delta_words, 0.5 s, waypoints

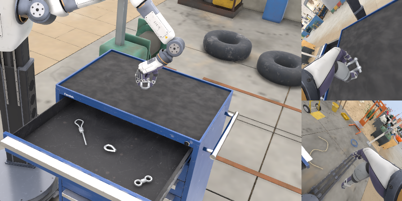R -600 637 1063, 0 100 0, -10 0 -99, 96, tips 15 -12 123, 21 106 124, 4 106 125, -13 107 122, -28 104 102. L 71 821 1376, 0 100 0, 100 0 0, 24, tips 15 -20 124, 16 -74 125, 6 -44 70, -10 -41 62, -21 -40 56. Base. Camera 1835, 6 55 83, 99 -12 0

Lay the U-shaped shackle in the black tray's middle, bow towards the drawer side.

R right 0 L right 20 down 29 away 43 cw 27 close 15t502477494i503523494m500500496r500500496l500500497 B500500500
